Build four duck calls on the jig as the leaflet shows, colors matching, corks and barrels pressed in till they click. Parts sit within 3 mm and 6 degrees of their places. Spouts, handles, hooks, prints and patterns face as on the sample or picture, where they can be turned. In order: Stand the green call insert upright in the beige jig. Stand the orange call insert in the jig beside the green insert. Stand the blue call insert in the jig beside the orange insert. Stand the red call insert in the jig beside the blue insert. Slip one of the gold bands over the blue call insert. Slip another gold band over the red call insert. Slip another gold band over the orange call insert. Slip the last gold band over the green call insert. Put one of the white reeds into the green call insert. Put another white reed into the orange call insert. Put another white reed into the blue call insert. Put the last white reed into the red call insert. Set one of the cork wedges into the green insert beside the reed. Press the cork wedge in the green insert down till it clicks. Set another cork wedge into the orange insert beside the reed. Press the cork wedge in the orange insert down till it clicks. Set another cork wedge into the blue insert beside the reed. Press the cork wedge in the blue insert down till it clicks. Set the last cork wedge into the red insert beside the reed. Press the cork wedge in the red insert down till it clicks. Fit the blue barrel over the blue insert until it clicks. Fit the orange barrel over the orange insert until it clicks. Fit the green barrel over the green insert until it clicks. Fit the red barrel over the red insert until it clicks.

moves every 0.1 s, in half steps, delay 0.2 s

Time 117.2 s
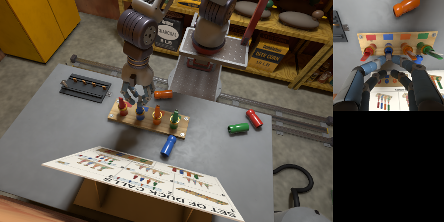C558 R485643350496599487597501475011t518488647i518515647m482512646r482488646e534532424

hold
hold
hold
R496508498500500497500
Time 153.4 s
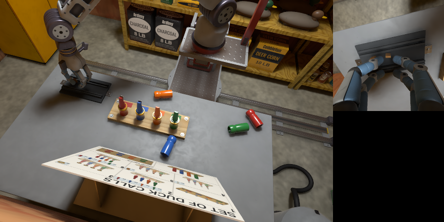C558 R420668387498600495591500458019t518482646i518517647m482517646r482483646e493555428

R500518500
hold
hold
hold
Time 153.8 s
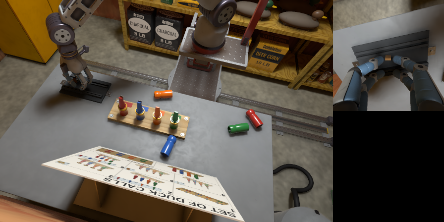C558 R420672387498600495591500458019t518482646i518517647m482517646r482483646e492557428

Rt500503500i500496500m500497500r500503500
Rt500501500i500498500m500499500r500501500
Ri500498499m500498499r500502499
Rt500501500i500498500m500498500r500502500
Rt500501500i500498500m500499500r500501500
hold
Rt500502500m500499500r500501500
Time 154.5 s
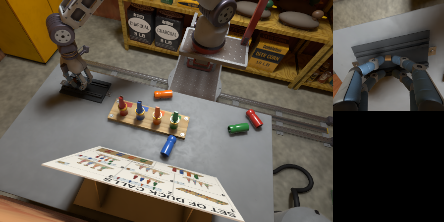C558 R420672387498600495591500458015t518484646i518515646m482515646r482485646e492557428

Rt500501500i500499500
hold
Ri500498499m500499500r500501500
hold
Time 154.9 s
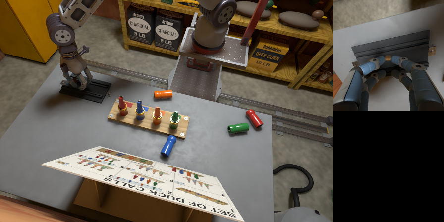C558 R420672387498600495591500458012t518485646i518514647m482514646r482486646e492557428

hold
R501484499i500499500
R507462496
R528434486499498501500
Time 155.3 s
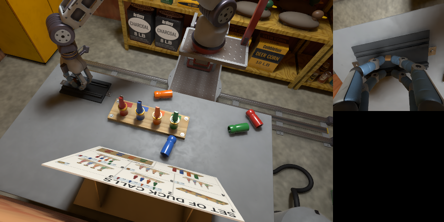C558 R420672387498600495591500458012t518485646i518513646m482513646r482487646e492557428

R553420472496496501500t500501500
R579420459494494503500
R595434450493492501500
R607446442493492501500i500498500m500499500r500501500
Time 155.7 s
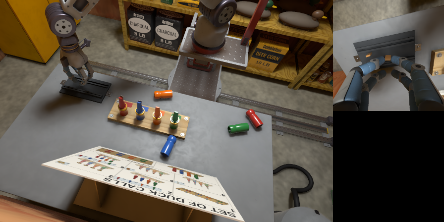C558 R426660384497600494591500459012t518485646i518513646m482513646r482487646e499549429

R611456441493490501500
R612464440493490501500
R614472438493490501500t500502499
R615480437493490501500
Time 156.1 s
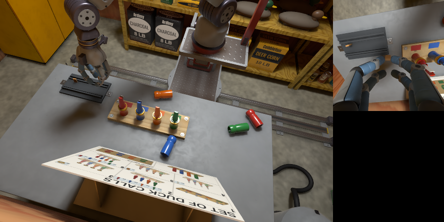C558 R447647372496599489594500465012t518485647i518513647m482513646r482487646e516538429

R614488438493490501500
R605508444493492501500t500501500i500498499
R592526450493492501500
R560538468
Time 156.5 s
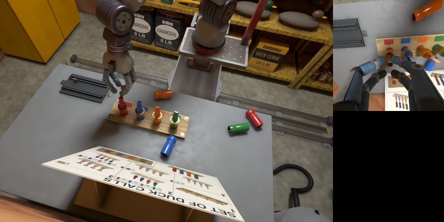C558 R471643359495599484596500472011t518486646i518513647m482513646r482488646e530531429

R528538486497498500500
R507526496
R501508499
hold
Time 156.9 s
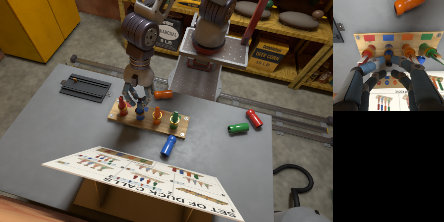C558 R485649351495598480597500475011t518485647i518512647m482513646r482488646e534531426

hold
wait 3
R499502493500500503500
R498504489501500504500
R499508487501502504500
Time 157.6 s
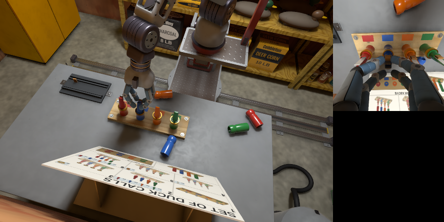C558 R485650351495598480597500475011t518485647i518512647m482513646r482488646e534532425

R498510491
R497512494500502503500
R499512499i500499500
Rt500501500
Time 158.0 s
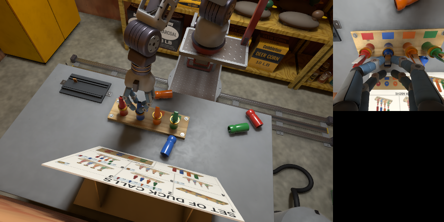C558 R485652349492598480597503474011t518485647i518512647m482513646r482488646e533533423

Rt500499500i500501500
R500500500m500501500r500499500
Rt500498500i500501500m500502500r500498500
Ri500502500
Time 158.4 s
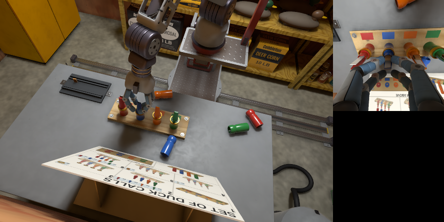C558 R484653349491598480596503474012t518485647i518513647m482513646r482488646e533533422

Ri500503500m500503500r500497500
hold
hold
hold
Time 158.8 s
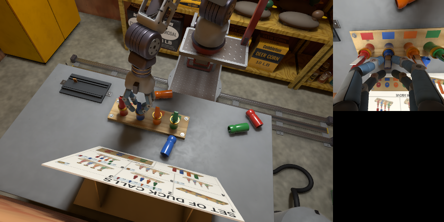C558 R484653349491598480597503474016t518483647i518515647m482515646r482486646e533533422

R500486500501500499500t500501499i500499499
R500474500t500502500i500498500m500499501r500501501
R500468500502498496500t500501500i500499500m500500501r500500501
R500470503503498495500t500508497i500488496m500489496r500511496
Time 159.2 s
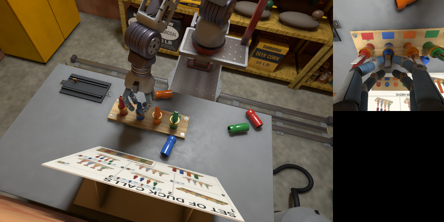C558 R484652349492598481597503474016t518484646i518516646m482516646r482484646e533533423

R502474514503500495500t500501500i500499500m500498500r500502500
R506482527t500503501i500497501m500497501r500503501
R510494544501500499500t500501502i500499502m500499502r500501502
R513506550t500504500i500496500m500496500r500504500
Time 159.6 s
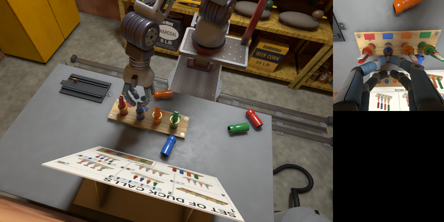C558 R485646351495598483597500475007t518488646i518510645m482511646r482489646e534531425

R509522535t500505500i500495500m500494500r500506500
R502536511t500505500i500495500m500494500r500506500
R499540499t500505500
R497536497t500511495i500484492m500484492r500516492
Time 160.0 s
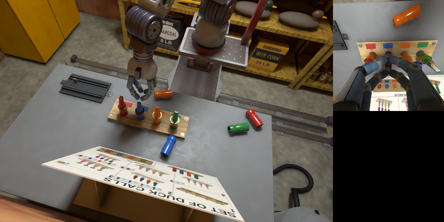C558 R487648359495598483597500475000t518492647i518507647m482508647r482492647e536529430

R499532499t500516491i500477487m500477487r500523487
R500526500t500508497i500488495m500488495r500512495
R500530500t500503499i500494498m500494498r500506498
R501538499m500495498r500505498
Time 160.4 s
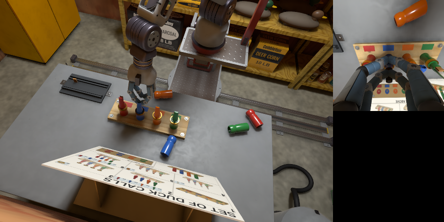C558 R486654358495598482597500475000t518495646i518506647m482505646r482495646e534531427

R501544499t500503498i500494497
R501550499m500495499r500504499
R501550499t500503498m500495500
Rm500495501r500504501
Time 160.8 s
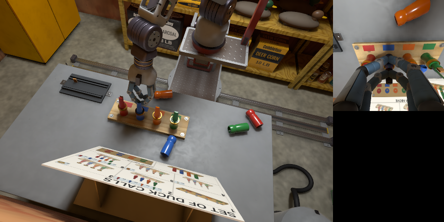C558 R486655358494598480597501475000t518494647i518506647m482506644r482495644e534531427

hold
Rt500503498i500495497m500496501
R503544500i500495498
R503530500r500503501
R503514500m500496502
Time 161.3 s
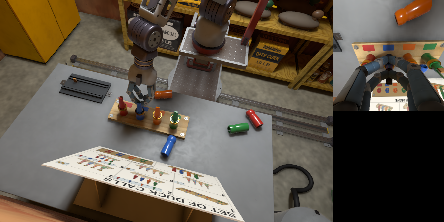C558 R486656358493597479597501475000t518493646i518506646m482507643r482494643e534531427

R504500504i500496498
R504488510m500497501r500503501
R499470511
R488454511t500503499
